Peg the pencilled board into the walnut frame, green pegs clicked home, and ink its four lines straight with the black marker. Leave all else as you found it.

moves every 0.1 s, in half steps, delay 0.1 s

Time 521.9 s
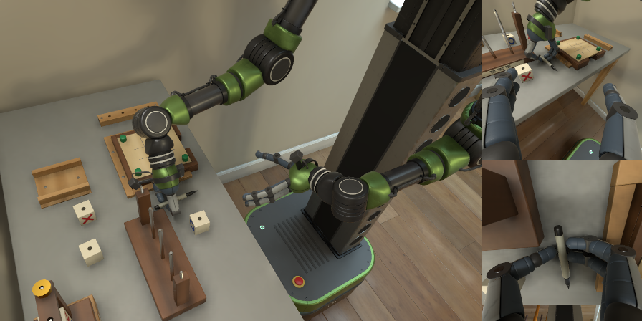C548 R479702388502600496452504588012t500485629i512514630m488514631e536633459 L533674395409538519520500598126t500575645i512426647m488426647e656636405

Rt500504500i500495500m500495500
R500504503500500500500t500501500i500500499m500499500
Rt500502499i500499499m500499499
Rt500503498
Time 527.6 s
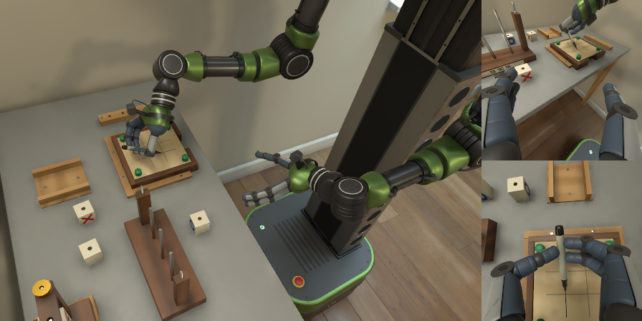C548 R453683416447579469449500586005t500488628i512510630m488511630e555641479 L533674396409538519520500598126t500575645i512426647m488426647e656636405

R465498481
R465498481
R465498481
R465498481
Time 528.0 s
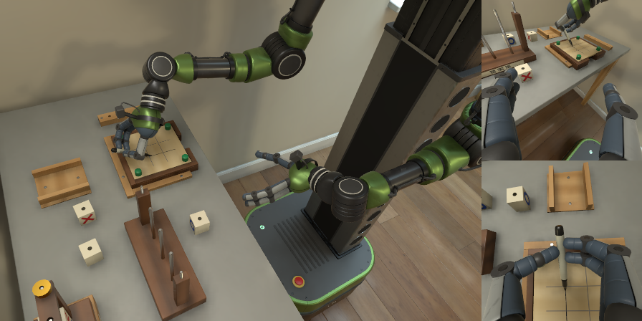C548 R447683412447579469449500586005t500488628i512510630m488511630e549640477 L533674396409538519520500598126t500575645i512426647m488426647e656636405

R465498481
R465498481
R472498485
R478498488
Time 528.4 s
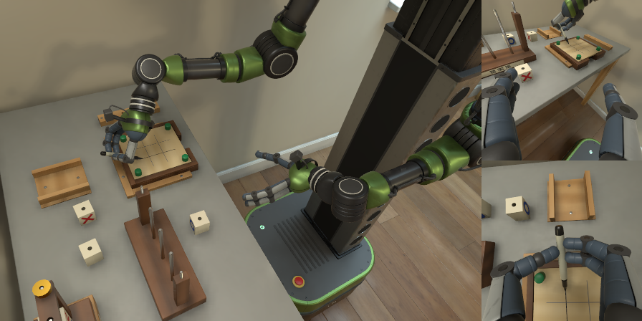C548 R441683409447579469449500586005t500488628i512510630m488511630e543638474 L533674396409538519520500598126t500575645i512426647m488426647e656636405

R485498492
hold
R500492500
R508486506
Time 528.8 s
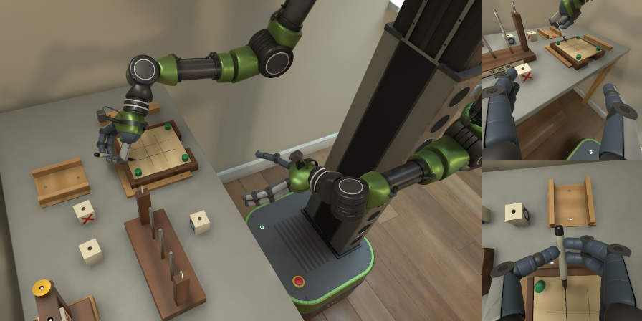C548 R439683408447579469449500586005t500488628i512510630m488511630e539637473 L533674396409538519520500598126t500575645i512426647m488426647e656636405

R518478516
R529472531
R551478554
R571486576
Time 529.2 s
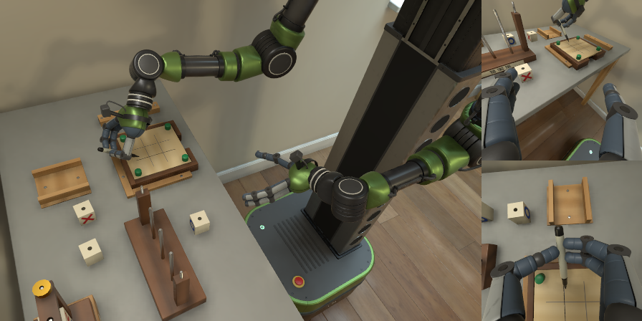C548 R441680411447579469449500586005t500488628i512510630m488511630e542638474 L533674396409538519520500598126t500575645i512426647m488426647e656636405

R585494590
R586498595
R573508580
R553516557
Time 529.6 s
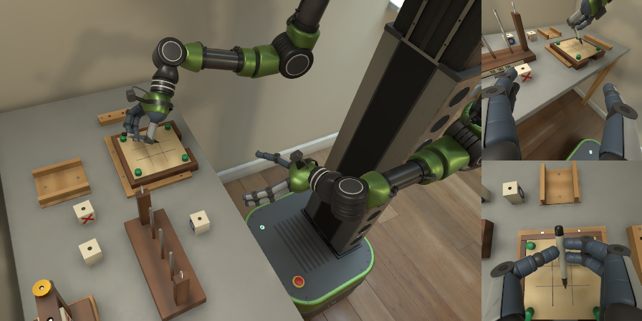C548 R454679425447579469449500586005t500488628i512510630m488511630e555641481 L533674396409538519520500598126t500575645i512426647m488426647e656636405

R532516534
hold
hold
R504502502
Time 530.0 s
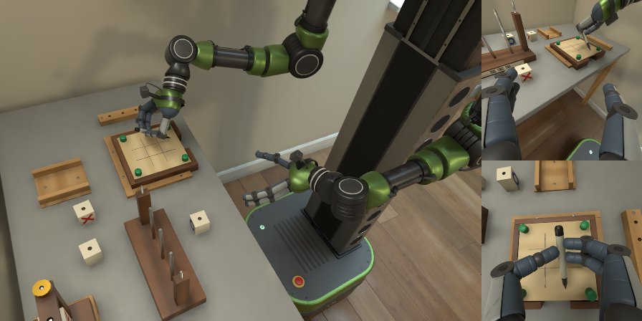C548 R459681430447579469449500586005t500488628i512510630m488511630e563642483 L533674396409538519520500598126t500575645i512426647m488426647e656636405

R503500500
hold
R500500500
R499504499
R496508498
R497510497
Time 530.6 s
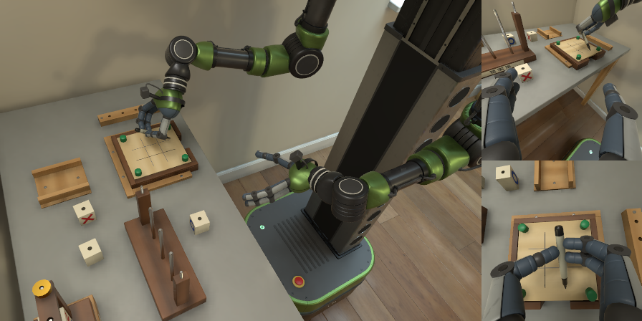C548 R459682430447579469449500586005t500488628i512510630m488511630e563642483 L533674396409538519520500598126t500575645i512426647m488426647e656636405

R497506497
R496504496
R493500496
R489500494
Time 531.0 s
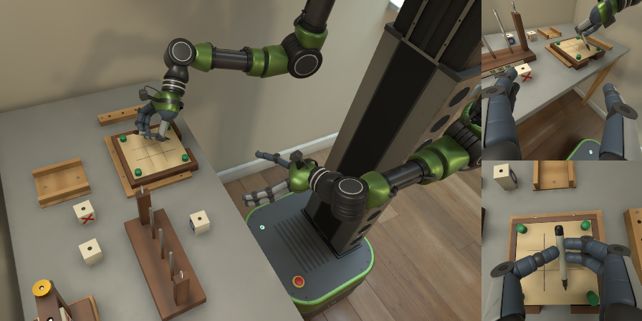C548 R458683430447579469449500586005t500488628i512510630m488511630e562642483 L533674396409538519520500598126t500575645i512426647m488426647e656636405

R482498492
R475498488
R469498485
R467498482
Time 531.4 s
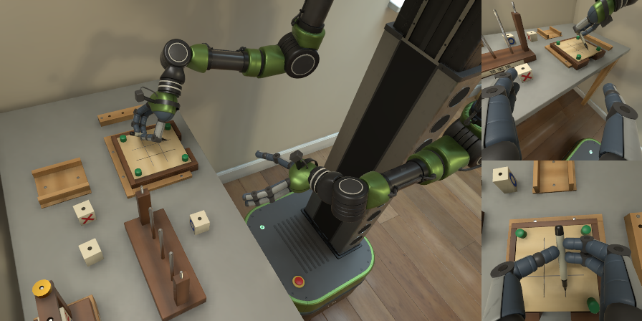C548 R455683428447579469449500586005t500488628i512510630m488511630e559642482 L533674396409538519520500598126t500575645i512426647m488426647e656636405

R465498481
R465498481
R465498481
R465498481
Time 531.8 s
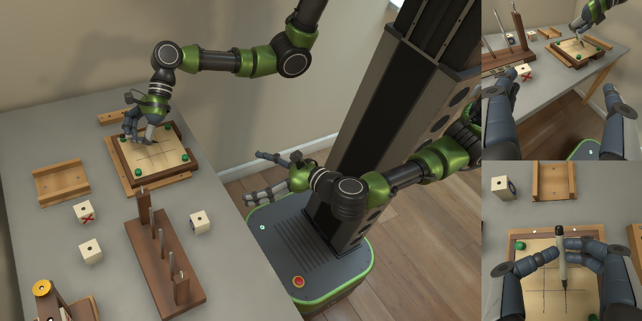C548 R450683425447579469449500586005t500488628i512510630m488511630e553641481 L533674396409538519520500598126t500575645i512426647m488426647e656636405

R465498481
R465498481
R465498481
R464498479
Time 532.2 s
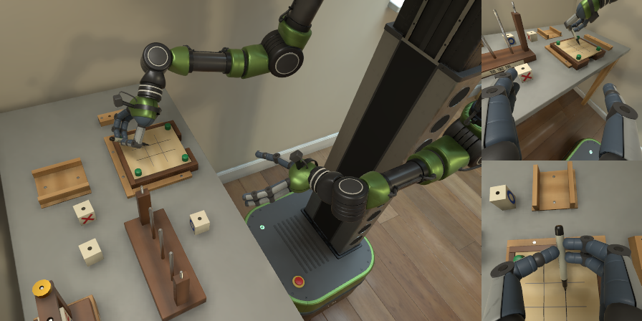C548 R444684422447579469449500586005t500488628i512510630m488511630e547640479 L533674396409538519520500598126t500575645i512426647m488426647e656636405

R465498481
R465498481
R468498483
R474498486
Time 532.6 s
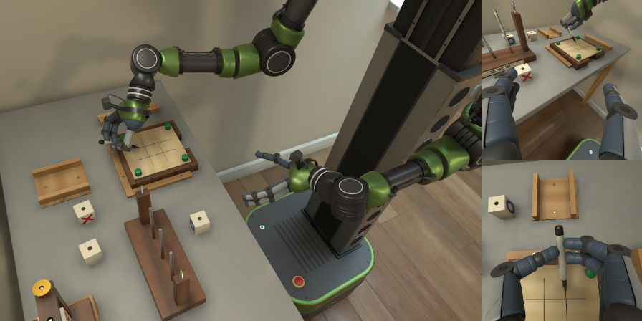C548 R438683419447579469449500586005t500488628i512510630m488511630e541638476 L533674396409538519520500598126t500575645i512426647m488426647e656636405

R482498490
R490498493
R496494496
R503488500
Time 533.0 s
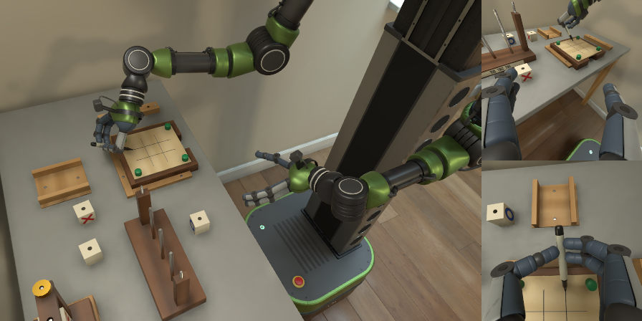C548 R434684417447579469449500586005t500488628i512510630m488511630e537636475 L533674396409538519520500598126t500575645i512426647m488426647e656636405

R516480499499504501500t500508496i500494498m500494498
R530474491499512501500
R549474479500524500500
R569482465500534500500
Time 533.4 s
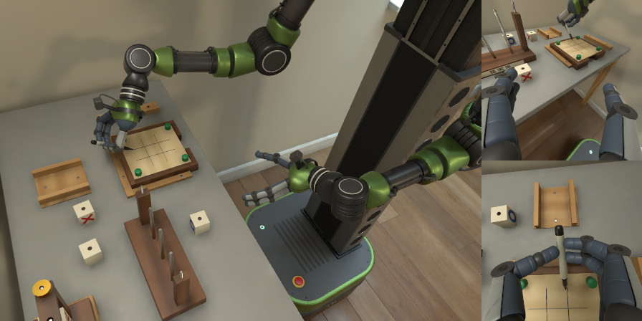C548 R435681416446579470451500587005t500488629i512510630m488511630e539637475 L533674396409538519520500598126t500575645i512426647m488426647e656636405

R576494461500538500500
R572508465499534501500
R553514475499526501500
R530512485
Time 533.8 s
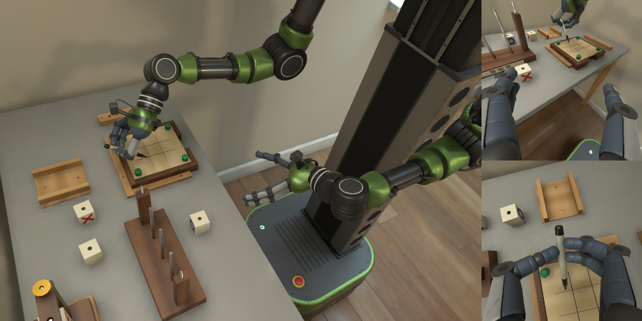C548 R446680411442579481468500595005t500488629i512510630m488511631e551640476 L533674396409538519520500598126t500575645i512426647m488426647e656636405

hold
hold
hold
hold
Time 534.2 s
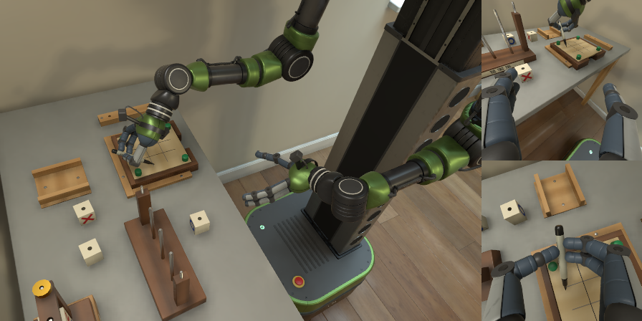C548 R449681409440579484474500597005t500488629i512510630m488511631e554641476 L533674396409538519520500598126t500575645i512426647m488426647e656636405

R500504500
R497510500
R496510498
R494508500
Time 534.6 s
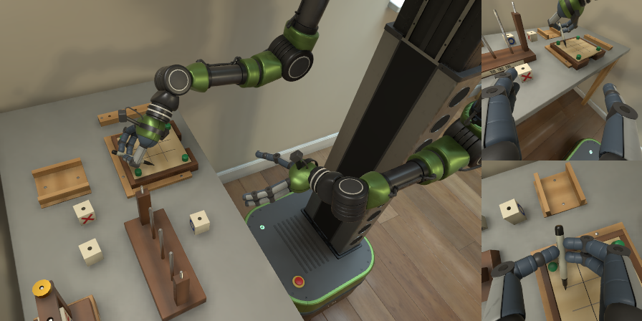C548 R449683409440579484474500597005t500488629i512510630m488511631e554641476 L533674396409538519520500598126t500575645i512426647m488426647e656636405

R496504501
R497500506
R497500511
R494498517
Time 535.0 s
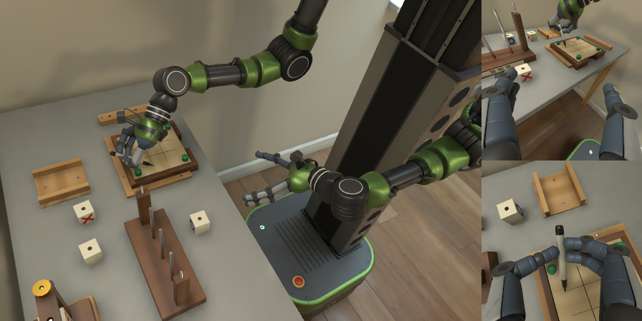C548 R448683409440579484474500597005t500488629i512510631m488511631e553641476 L533674396409538519520500598126t500575645i512426647m488426647e656636405

R489500524
R486498529
R483498535
R482498536
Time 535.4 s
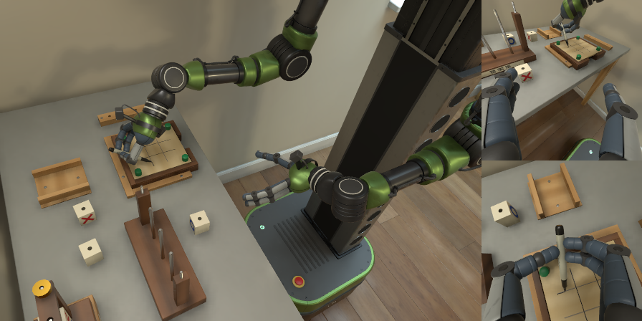C548 R446683413440579484474500597005t500488629i512510631m488511631e553641477 L533674396409538519520500598126t500575645i512426647m488426647e656636405

R480498538500502500500
R480500538
R482500539
R482498539500500500500
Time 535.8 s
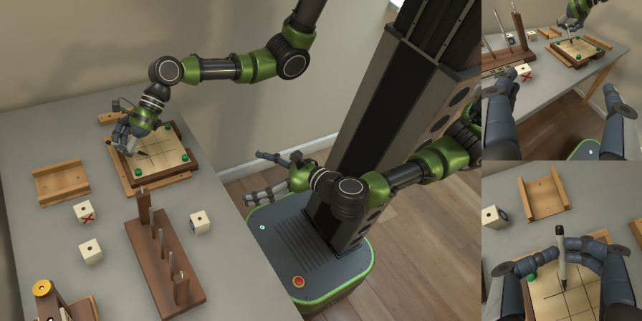C548 R443684419440579484475500597005t500488629i512510631m488511631e552641478 L533674396409538519520500598126t500575645i512426647m488426647e656636405

R482498539
R482498536
R482498536
R482498536
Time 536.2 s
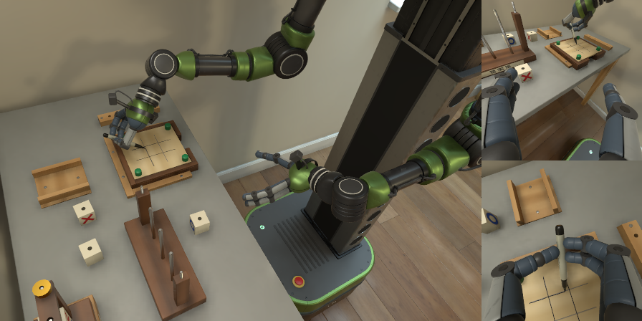C548 R440684425441579484475500597005t500488629i512510631m488511631e551640478 L533674396409538519520500598126t500575645i512426647m488426647e656636405

R482498539
R482498536
R485500531
R489500524
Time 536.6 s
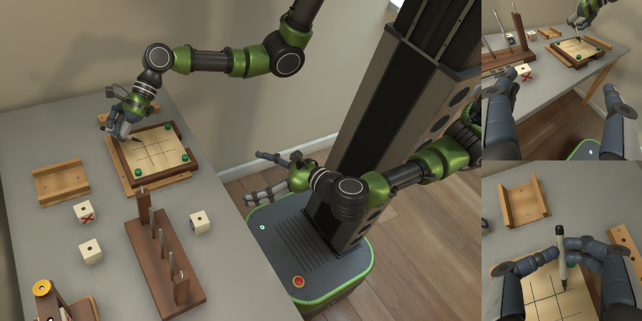C548 R437683431440579484475500597005t500488629i512510631m488511631e549640479 L533674396409538519520500598126t500575645i512426647m488426647e656636405

R494500517
R497496511t500507496i500493496
R501492507
R508486503
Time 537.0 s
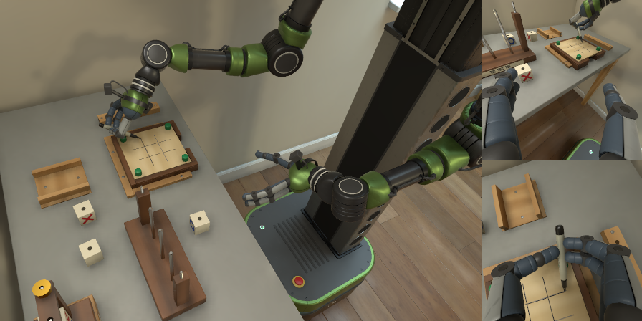C548 R435684433441579484475500597005t500488629i512510631m488511631e548640480 L533674396409538519520500598126t500575645i512426647m488426647e656636405

R520478492
R533474477
R557478452
R577486433m500493496
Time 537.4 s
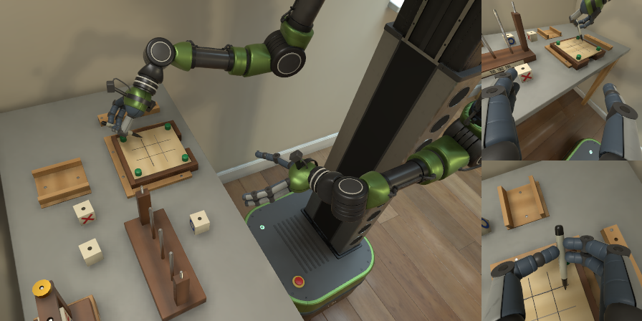C548 R438680431441579484475500597005t500488629i512510630m488511631e550640480 L533674396409538519520500598126t500575645i512426647m488426647e656636405

R593492418
R595498417
R581508429
R561518448
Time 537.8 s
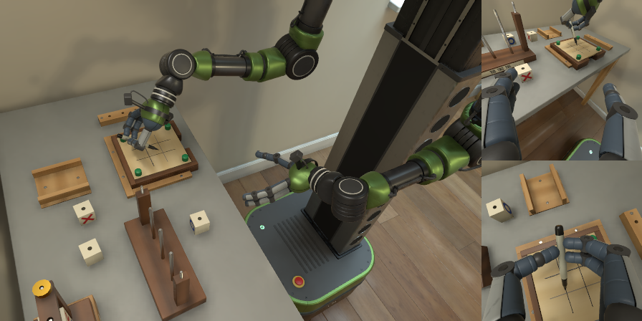C548 R452679419440579485475500597005t500488629i512510630m488511631e558642480 L533674396409538519520500598126t500575645i512426647m488426647e656636405

R536516471
R519510488
hold
hold
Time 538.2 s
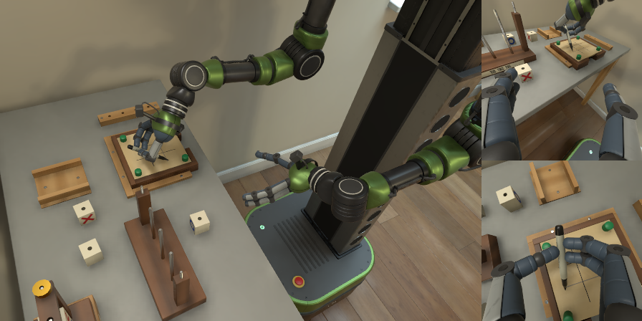C548 R458682414440579485475500597005t500488629i512510630m488511631e563642481 L533674396409538519520500598126t500575645i512426647m488426647e656636405

hold
R497504500
R494508500
R494508500
R497506500
